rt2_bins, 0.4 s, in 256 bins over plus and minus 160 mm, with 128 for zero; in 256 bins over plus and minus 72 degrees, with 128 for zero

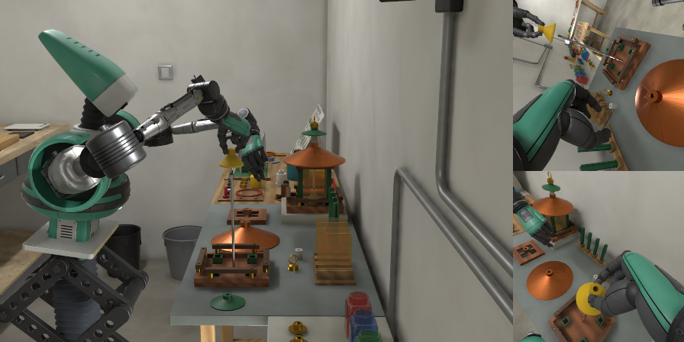R 433 -15 358, -18 39 -90, 91 42 0, 7, tips 15 32 124, 15 63 125, 7 45 63, -10 43 56, -22 42 51. L 497 293 204, 42 -20 -88, 21 97 -12, 19, tips 15 -23 125, 15 -70 126, 6 -43 74, -10 -40 66, -21 -39 60. Base. Camera 573 -1692 700, -4 97 -23, 100 4 -1

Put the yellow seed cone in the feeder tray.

0 127 127 122 127 127 128 255 128 128 128 128 128 128 128 128 128 128 128 128 128 128 128 128 128 128 128 128 128 206 128 128 128 128 128 128 128 128 128 128 128 128 128 128 128 128 128 128
